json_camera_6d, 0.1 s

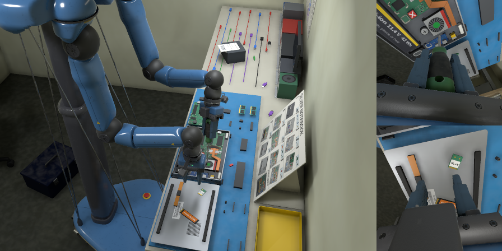R 16 204 1485, 1 74 67, 98 13 -16, 44. L 85 33 1582, -7 95 32, 64 29 -71, 33. Base. Camera 1259, -1 -74 -67
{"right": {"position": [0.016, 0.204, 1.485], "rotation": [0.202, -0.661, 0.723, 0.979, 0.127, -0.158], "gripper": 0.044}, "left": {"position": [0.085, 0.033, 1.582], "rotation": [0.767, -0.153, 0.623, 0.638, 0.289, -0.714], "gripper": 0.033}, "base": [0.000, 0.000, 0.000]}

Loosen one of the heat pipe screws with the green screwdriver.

{"right": {"position": [0.016, 0.205, 1.485], "rotation": [0.201, -0.661, 0.723, 0.979, 0.126, -0.157], "gripper": 0.044}, "left": {"position": [0.085, 0.023, 1.589], "rotation": [0.873, -0.157, 0.461, 0.484, 0.388, -0.785], "gripper": 0.024}, "base": [0.000, 0.000, 0.000]}
